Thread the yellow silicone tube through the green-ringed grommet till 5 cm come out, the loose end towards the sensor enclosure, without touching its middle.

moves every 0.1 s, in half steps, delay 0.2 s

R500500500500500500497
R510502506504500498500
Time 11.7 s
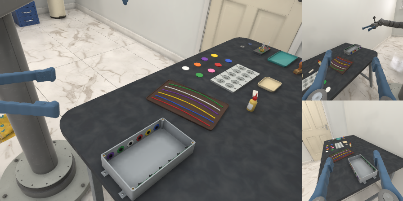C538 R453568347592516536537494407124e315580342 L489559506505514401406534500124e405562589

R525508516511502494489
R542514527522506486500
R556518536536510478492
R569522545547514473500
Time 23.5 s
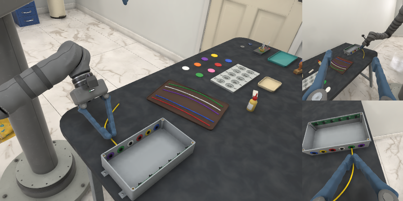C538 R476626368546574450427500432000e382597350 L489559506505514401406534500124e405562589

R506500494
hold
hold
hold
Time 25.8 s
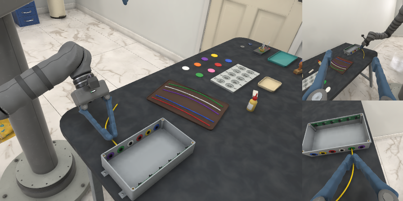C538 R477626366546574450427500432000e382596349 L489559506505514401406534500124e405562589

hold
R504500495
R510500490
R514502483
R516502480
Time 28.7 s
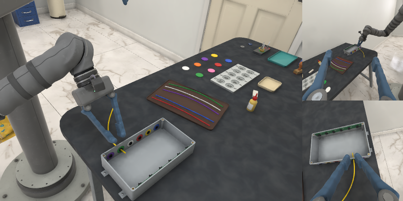C538 R482617358544583465428510431014e384593344 L489559506505514401406534500124e405562589

R512504475533496503500e505518531
R508504482523498501500e505510522
Re504506512
hold
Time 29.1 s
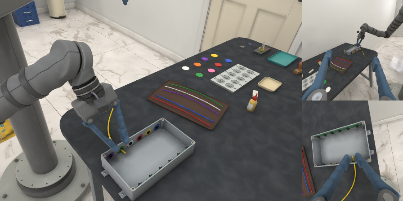C538 R485618354542590486429523433017e384596350 L489559506505514401406534500124e405562589

R502500499503500501500
R500500500
hold
hold
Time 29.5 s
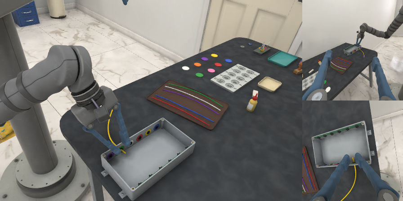C538 R486618352542590492430527434017e384597352 L489559506505514401406534500124e405562589

R501508502e500508513
R504516503e501514527
R505526504e500522543
R506534506e501526556
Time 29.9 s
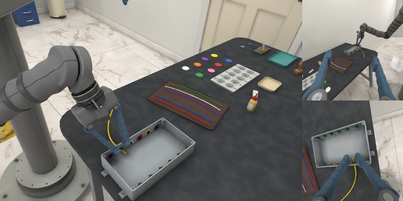C538 R486619352542591492429527434017e384597352 L489559506505514401406534500124e405562589

R506538506e502528567
R508538507e504526571
R507534505e505522563
R506530506e502516551
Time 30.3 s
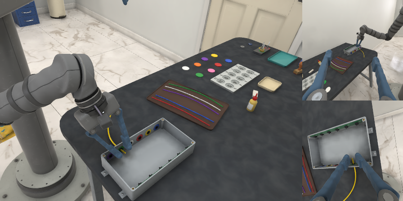C538 R487624353541591493430527434017e385601360 L489559506505514401406534500124e405562589

Re500510534
hold
R501504502
R500502500498500501483
